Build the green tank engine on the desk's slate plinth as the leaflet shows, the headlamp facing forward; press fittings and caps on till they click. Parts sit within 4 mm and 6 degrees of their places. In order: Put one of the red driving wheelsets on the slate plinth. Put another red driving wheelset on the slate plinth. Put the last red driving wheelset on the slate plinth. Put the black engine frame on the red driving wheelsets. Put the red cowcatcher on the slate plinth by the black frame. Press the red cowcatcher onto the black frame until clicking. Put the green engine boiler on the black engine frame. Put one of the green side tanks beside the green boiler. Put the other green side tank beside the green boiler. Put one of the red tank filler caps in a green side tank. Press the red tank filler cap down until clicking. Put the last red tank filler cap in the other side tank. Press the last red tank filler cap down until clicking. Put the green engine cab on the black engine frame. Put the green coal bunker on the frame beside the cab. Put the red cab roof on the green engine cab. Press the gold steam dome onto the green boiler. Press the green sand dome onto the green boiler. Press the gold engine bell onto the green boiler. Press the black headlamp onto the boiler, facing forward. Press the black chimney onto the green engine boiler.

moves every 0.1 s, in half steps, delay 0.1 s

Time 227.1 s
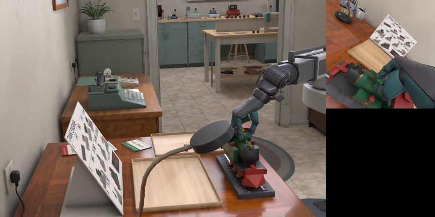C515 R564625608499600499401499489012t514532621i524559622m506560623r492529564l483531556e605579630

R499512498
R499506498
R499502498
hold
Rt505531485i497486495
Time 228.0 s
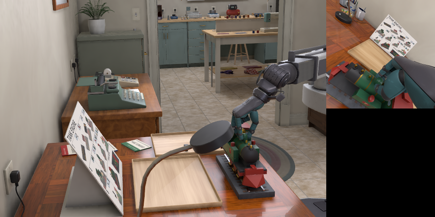C515 R564624608499600500401499489012t514533621i524560622m506560623r492529564l483531556e606578630

R497506499t500499500i499501500m501500500r500501500
Ri500501500m501501500r500500501
R499506498i500501500m500501500r500499500
Rt500500499i500501500m500501500r500500499
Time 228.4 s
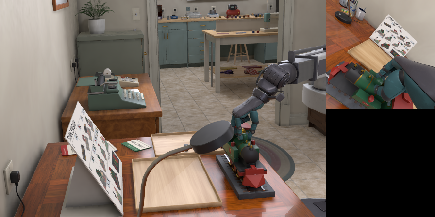C515 R564624608499600500401499489017t514530622i524562623m506561623r492529565l483531556e605578631

R499502498t500498500i500503500m500503500r500500499
R499482498t500494500i500507500m500508500r500500503l500500502
R498460501500502500500t501493500i500510500m500510499r500499505l500500505
R497446508500504500500t501495500i500506500m500506499r499501509l500501510
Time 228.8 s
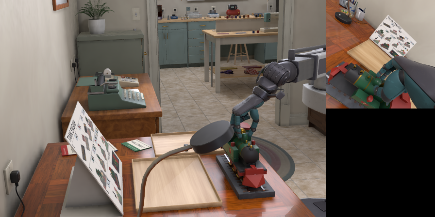C515 R564621608499600500401499489025t514527622i524567623m506567623r492529566l483530558e606577631

R497448521500510500500t501499500m500502500l500501506
R496462547500520500500l500501504
R495482570502530499500r500501503l500501502
R492496587502536499500r500501503l500501502
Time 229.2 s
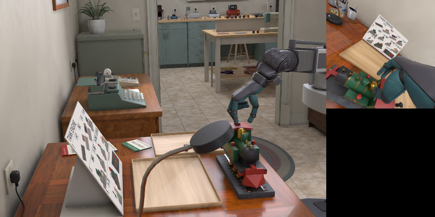C515 R564611616499600499400499500032t515524622i524571623m506571623r492530574l482531565e606567634

R490502592502538499500l500501502
R493504593502540499500r500501502l500501505
R494508595502540499500
R494518595502540499500l500500503
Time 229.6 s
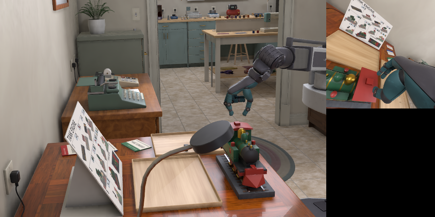C515 R562610633499600499403500524032t515524622i524571623m506571623r492531577l482532568e606566644

R493530593502540499500
R493552589502538499500
R491570585502536499500
R491580580502536499500
